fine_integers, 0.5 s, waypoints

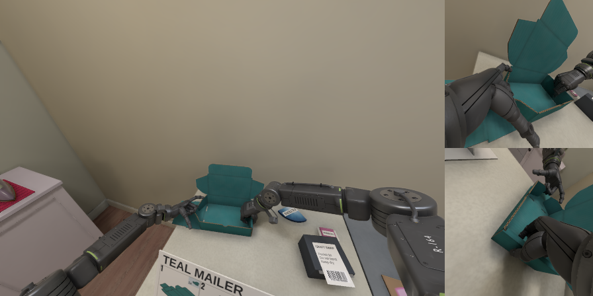R 480 -159 832, -3 -17 -99, 27 95 -17, 7, tips 13 27 105, 14 53 104, 5 40 55, -8 36 44, -18 35 43. L 524 58 857, -38 -86 -34, -92 39 6, 81, tips 10 26 96, 23 -114 84, 5 -39 64, -9 -34 56, -18 -33 50. Base. Camera 138 -7 1450, 83 -8 -55, -10 -100 0
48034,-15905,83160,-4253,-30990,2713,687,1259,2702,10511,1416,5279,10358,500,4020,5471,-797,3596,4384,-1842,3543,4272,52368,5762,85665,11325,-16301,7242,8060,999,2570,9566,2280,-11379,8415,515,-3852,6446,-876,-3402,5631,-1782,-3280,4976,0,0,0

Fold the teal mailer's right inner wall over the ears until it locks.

47877,-16180,82205,-4341,-30848,2192,0,1409,4455,9911,1415,5134,10307,499,3873,5376,-833,3635,4781,-1794,3507,4281,52459,5665,85536,11349,-16269,7220,8060,1030,2554,9573,2172,-11261,8311,515,-3954,6547,-885,-3409,5644,-1718,-3205,4909,0,1,-2
